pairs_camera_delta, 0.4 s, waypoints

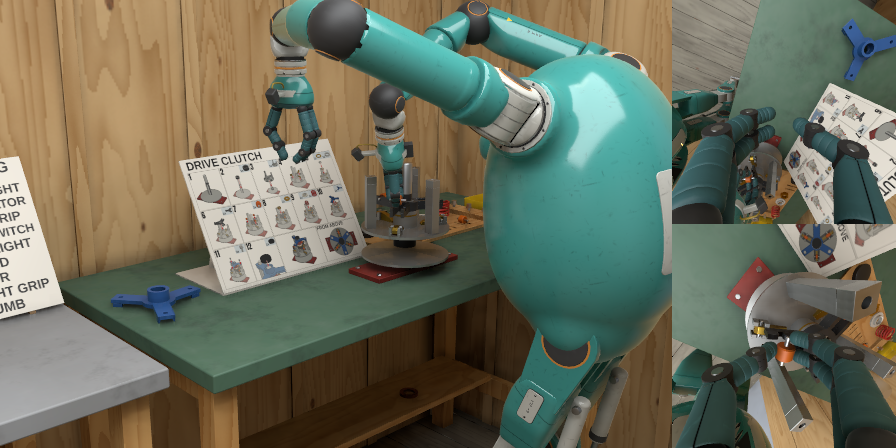R 129 -57 1827, 11 81 57, 0 -58 82, 14, tips 0 -15 144, 12 15 146, -12 17 146. L -84 -134 1597, 0 96 27, -88 -13 45, 19, tips 0 19 145, 12 -17 147, -12 -17 147. Base. Camera 604, -1 -96 -26

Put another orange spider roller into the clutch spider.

R: position x=+1 y=+1 z=+0 rotation rx=-0.1 ry=-0.4 rz=+1.3 grip=-13 thumb thumb_x=+0 thumb_y=+12 thumb_z=-5 index index_x=+0 index_y=-9 index_z=-3 middle middle_x=+0 middle_y=-11 middle_z=-4 | L: position x=+0 y=+0 z=+0 grip=+1 thumb thumb_x=+0 thumb_y=+0 thumb_z=+0 index index_x=+0 index_y=+0 index_z=+0 middle middle_x=+0 middle_y=+0 middle_z=+0 | base forward=+0 left=+0 turn_left=+0.0
